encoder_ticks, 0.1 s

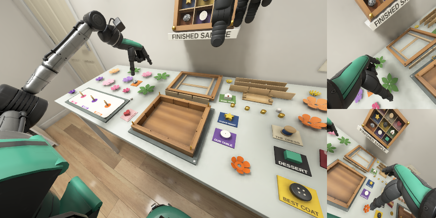R joints 151 13 -83 95 -81 98 -98, 424 72 1129, 0 0 -100, 100 0 0, 96, tips 15 -12 123, 21 106 124, 4 106 125, -13 107 122, -28 104 102. L joints 93 79 -54 92 91 -75 6, 575 417 967, 0 -11 -99, -99 15 -1, 72, tips 15 12 123, 16 -106 124, 6 -44 75, -10 -40 66, -21 -39 59. Torso joints 130. Base. Head 31 30. Camera 200 47 1166, 57 45 -69, 50 -86 -15
3771,2200,1105,3125,1122,3166,937,96,15,-12,123,21,106,124,4,106,125,-13,107,122,-28,104,102,3111,2943,1430,3095,3080,1194,2116,72,15,12,123,16,-106,124,6,-44,75,-10,-40,66,-21,-39,59,130,0,0,2048,2403,2386

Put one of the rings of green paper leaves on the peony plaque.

3771,2200,1106,3125,1122,3166,938,96,15,-12,123,21,106,124,4,106,125,-13,107,122,-28,104,102,3189,2947,1334,3088,3071,1212,2116,72,15,12,123,16,-106,124,6,-44,75,-10,-40,66,-22,-38,60,130,0,0,2048,2403,2386
